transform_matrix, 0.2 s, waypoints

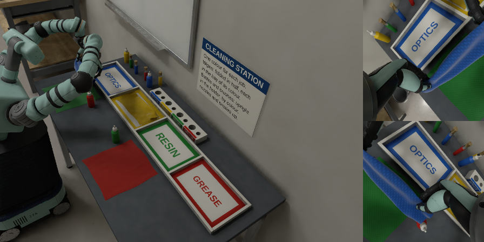R 540 -91 134, -61 5 -79, 79 -2 -62, 2, tips 12 32 105, 18 45 106, 4 47 105. L 546 85 134, -62 2 -79, -78 3 62, 0, tips 13 -31 105, 18 -43 106, 3 -42 105. Base. Camera 95 -1402 1066, 47 56 -68, 80 -60 7
right matrix: 0.044 0.788 -0.614 0.540 0.999 -0.016 0.051 -0.091 0.030 -0.615 -0.788 0.134; gripper: 0.002; thumb: 0.012 0.032 0.105; index: 0.018 0.045 0.106; middle: 0.004 0.047 0.105
left matrix: -0.042 -0.785 -0.618 0.546 -0.999 0.035 0.025 0.085 0.002 0.619 -0.786 0.134; gripper: 0.000; thumb: 0.013 -0.031 0.105; index: 0.018 -0.043 0.106; middle: 0.003 -0.042 0.105
base: 0.000 0.000 0.000

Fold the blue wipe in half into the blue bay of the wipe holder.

right matrix: 0.046 0.756 -0.653 0.540 0.998 -0.014 0.054 -0.091 0.031 -0.655 -0.755 0.138; gripper: 0.000; thumb: 0.012 0.034 0.104; index: 0.018 0.043 0.106; middle: 0.004 0.046 0.105
left matrix: -0.042 -0.756 -0.653 0.545 -0.999 0.037 0.022 0.084 0.007 0.653 -0.757 0.137; thumb: 0.013 -0.034 0.104; index: 0.017 -0.041 0.105
